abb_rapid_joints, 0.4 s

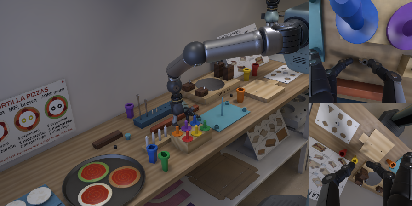R joints 135 56 -130 112 -81 21 9, 476 -351 323, 0 0 -100, -64 77 0, 25, tips 0 -22 144, 23 101 131, 0 21 146, -23 98 133. L joints 84 52 -119 81 -59 9 32, 498 393 24, -11 -8 -99, -4 100 -7, 36, tips 0 28 145, 23 -100 131, 0 -26 146, -23 -102 130. Torso joints 873. Base. Camera -544 1423 949, 68 -56 -47, -66 -74 -8
T_ROB_R: MoveAbsJ [134.5,56.4,-129.8,112.2,-80.6,20.7,9.2], vmax, fine, tool0;
T_ROB_R: g_MoveTo 25.2;
T_ROB_R: Set_thumb [0.0,-22.1,144.5];
T_ROB_R: Set_index [23.0,100.8,130.8];
T_ROB_R: Set_middle [0.0,20.8,146.4];
T_ROB_R: Set_ring [-23.0,97.8,133.4];
T_ROB_L: MoveAbsJ [84.4,52.0,-119.3,80.7,-59.3,8.7,32.2], vmax, fine, tool0;
T_ROB_L: g_MoveTo 36.0;
T_ROB_L: Set_thumb [0.0,27.7,144.7];
T_ROB_L: Set_index [23.0,-100.4,131.1];
T_ROB_L: Set_middle [0.0,-26.0,146.4];
T_ROB_L: Set_ring [-23.0,-101.5,130.2];
Set_torso [872.7];
Set_base [0.0,0.0,0.0];

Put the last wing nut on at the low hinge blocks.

T_ROB_R: g_MoveTo 26.0;
T_ROB_R: Set_thumb [0.0,-22.2,144.7];
T_ROB_R: Set_index [23.0,103.5,129.0];
T_ROB_R: Set_middle [0.0,21.1,146.5];
T_ROB_R: Set_ring [-23.0,102.4,128.7];
T_ROB_L: MoveAbsJ [84.2,50.3,-119.0,78.3,-59.6,9.7,31.7], vmax, fine, tool0;
T_ROB_L: g_MoveTo 36.2;
T_ROB_L: Set_thumb [0.0,27.3,144.7];
T_ROB_L: Set_index [23.0,-103.2,128.4];
T_ROB_L: Set_middle [0.0,-25.6,146.4];
T_ROB_L: Set_ring [-23.0,-102.7,128.9];
Set_base [-0.2,0.1,0.0];
